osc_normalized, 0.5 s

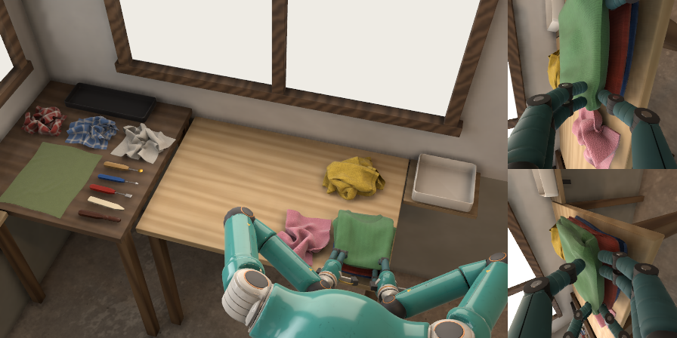R 430 -60 829, 83 22 -51, -52 -3 -86, 17, tips 0 -18 146, 12 15 147, -12 16 147. L 425 62 829, 85 -12 -51, -52 -2 -85, 14, tips 0 16 146, 12 -15 146, -12 -14 146. Base. Camera -607 -18 2407, 63 21 -75, 30 -95 -2

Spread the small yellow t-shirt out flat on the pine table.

[-0.127, -0.009, 0.020, -0.018, 0.236, -0.002, 0.70, 0.000, 0.000, 0.000, 0.000, -0.002, 0.000, 0.000, 0.009, 0.001, -0.124, -0.007, 0.021, -0.002, 0.230, 0.000, 0.69, 0.000, -0.009, -0.001, 0.000, 0.000, 0.000, 0.000, 0.000, 0.000, 0.000, 0.000, 0.000]
